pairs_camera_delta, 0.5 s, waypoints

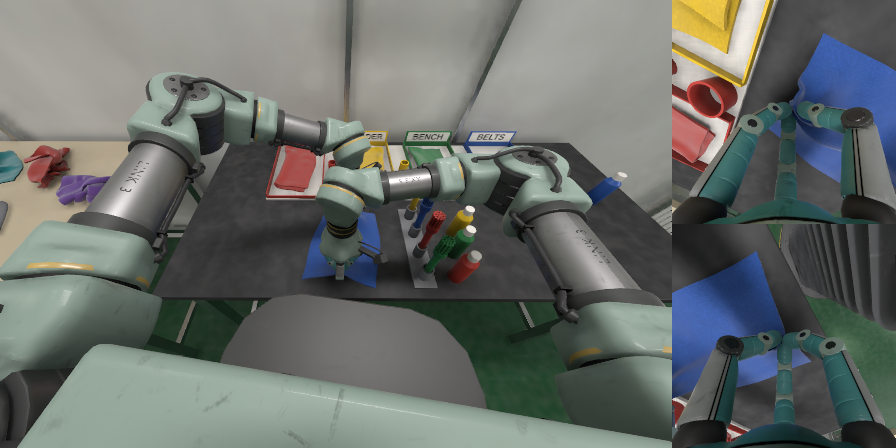R 11 109 551, -1 68 74, -89 33 -31, 1, tips 0 -12 144, 6 3 142, -5 4 142. L 29 -63 682, 1 45 89, 83 49 -26, 11, tips 0 26 143, 7 6 148, -2 5 146. Base. Head 8 52. Camera 1384, 0 -61 -79

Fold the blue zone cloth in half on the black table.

R: position x=-7 y=-24 z=-33 rotation rx=-0.1 ry=-1.8 rz=-2.3 grip=+4 thumb thumb_x=+0 thumb_y=+16 thumb_z=-9 index index_x=-17 index_y=-10 index_z=-12 middle middle_x=+16 middle_y=-11 middle_z=-13 | L: position x=-17 y=-24 z=-33 rotation rx=+0.0 ry=-1.7 rz=-2.4 grip=+24 thumb thumb_x=+0 thumb_y=-8 thumb_z=-4 index index_x=-34 index_y=+10 index_z=-25 middle middle_x=+28 middle_y=+9 middle_z=-22 | base forward=+0 left=+0 turn_left=+0.0
